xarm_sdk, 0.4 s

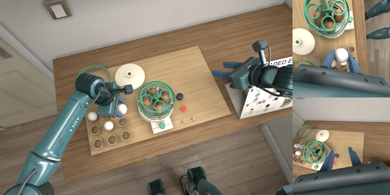R 517 -198 1158, 67 26 -70, 37 -93 0, 44. L 510 185 1060, -10 -24 -97, -93 36 0, 42. Base. Camera 293 134 1682, 35 -8 -93, -28 -96 -2
right.set_servo_cartesian([517.4, -197.8, 1157.9, -180.0, -45.9, 21.5])
right.set_gripper_position(342)
left.set_servo_cartesian([509.9, 184.8, 1060.4, 179.8, -15.0, -111.1])
left.set_gripper_position(322)
base.move(0.0, 0.0, 0.0)

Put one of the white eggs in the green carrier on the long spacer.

right.set_servo_cartesian([517.5, -197.9, 1157.8, -179.9, -45.9, 21.5])
left.set_servo_cartesian([548.7, 97.9, 1078.2, 179.3, -15.3, -126.5])
left.set_gripper_position(284)
